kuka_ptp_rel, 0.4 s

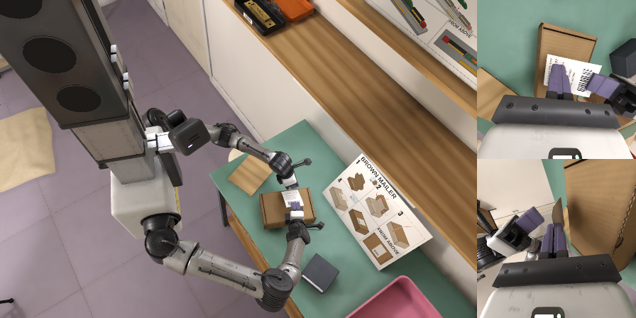R joints 86 35 -127 90 -143 -22 125, 558 -77 153, 22 89 -40, -2 -40 -92, 0. L joints 44 13 -49 94 33 -88 -128, 574 14 168, 38 -23 -89, -6 -97 23, 0. Torso joints 432. Base. Camera 243 -569 1594, 7 47 -88, 98 -18 -2

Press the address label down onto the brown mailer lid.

R: PTP_REL {A1 -4.45, A2 0.18, A3 1.32, A4 -3.36, A5 -1.56, A6 -1.61, A7 -1.44}
R: GRIP(0.0)
L: PTP_REL {A1 -1.48, A2 -0.70, A3 -0.82, A4 -1.88, A5 -1.59, A6 2.49, A7 -0.32}
